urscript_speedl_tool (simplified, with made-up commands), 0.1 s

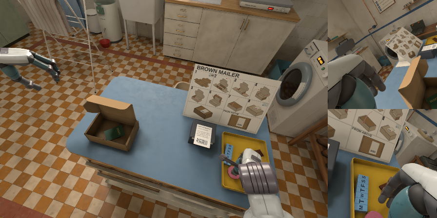R 355 662 207, 2 100 1, 72 -2 70, 40, tips 21 28 153, 30 88 155, 6 89 154. L -432 410 437, 28 95 10, -84 30 -45, 56, tips 21 -20 153, 30 -96 155, 6 -97 155. Base. Camera 730, 4 79 61, 100 -5 0

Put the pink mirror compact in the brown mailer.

right: speedl(in_tool([-0.009, 0.009, 0.013, -0.02, -0.05, 0.25]), a=5)
right: rq_move(126)
right: set_thumb([0.000, -0.038, 0.000])
right: set_index([0.000, 0.036, 0.000])
right: set_middle([0.000, 0.037, 0.000])
left: speedl(in_tool([0.000, 0.000, 0.000, 0.00, 0.00, 0.00]), a=5)
left: rq_move(134)
left: set_thumb([0.000, 0.000, 0.000])
left: set_index([0.000, 0.000, 0.000])
left: set_middle([0.000, 0.000, 0.000])
set_base([0.000, 0.000, 0.00])
